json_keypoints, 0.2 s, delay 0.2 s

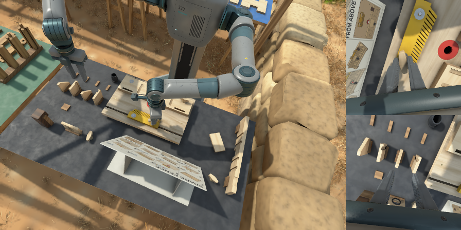R 623 -379 1000, -1 0 -100, -18 98 0, 42. L 645 17 908, 0 0 -100, -88 -47 0, 19. Base. Camera 1047 154 1748, -48 -6 -87, -34 93 13
{"right": {"points": [623.7, -378.7, 1120.3, 628.5, -409.2, 1000.3, 617.3, -348.4, 1000.3]}, "left": {"points": [645.6, 16.6, 1027.5, 627.9, 7.6, 907.6, 662.2, 26.0, 907.5]}, "base": [0.0, 0.0, 0.000]}

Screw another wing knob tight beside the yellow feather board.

{"right": {"points": [623.5, -378.4, 1120.4, 628.3, -409.1, 1000.4, 617.2, -348.3, 1000.3]}, "left": {"points": [645.8, 16.7, 1017.8, 636.5, 12.0, 897.8, 654.3, 21.6, 897.7]}}
